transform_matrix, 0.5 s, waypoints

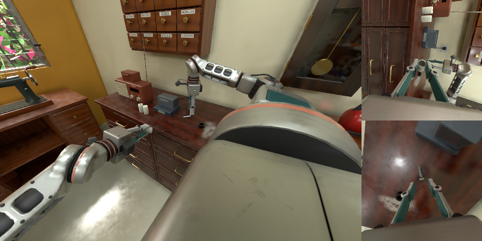R 439 -665 59, 0 0 -100, 59 -81 0, 42. L 494 -326 111, 20 -91 -36, -7 -38 92, 23. Camera 144 -73 461, 43 -68 -59, -84 -54 0
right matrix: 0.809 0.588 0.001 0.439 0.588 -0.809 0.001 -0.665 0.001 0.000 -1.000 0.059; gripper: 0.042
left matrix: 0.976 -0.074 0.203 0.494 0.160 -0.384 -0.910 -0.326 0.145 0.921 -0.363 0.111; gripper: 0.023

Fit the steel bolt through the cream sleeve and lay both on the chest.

right matrix: 0.805 0.593 0.002 0.440 0.593 -0.805 0.000 -0.667 0.002 0.001 -1.000 0.023
left matrix: 0.977 -0.069 0.201 0.494 0.160 -0.383 -0.910 -0.326 0.139 0.921 -0.363 0.111; gripper: 0.000
